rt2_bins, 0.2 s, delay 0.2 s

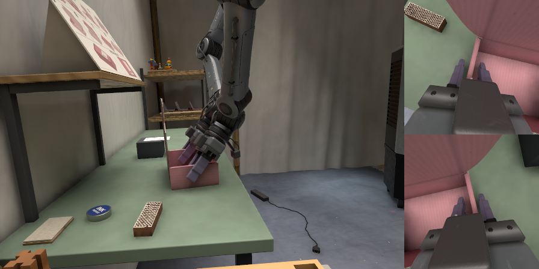R 357 -100 39, 65 -9 -76, -3 -99 10, 34. L 346 109 39, 64 16 -75, 13 -99 -10, 34. Base. Camera 396 766 268, -13 -98 -17, -99 14 -6

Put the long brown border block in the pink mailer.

0 124 123 149 113 144 143 163 121 137 153 125 138 136 162 128 128 128
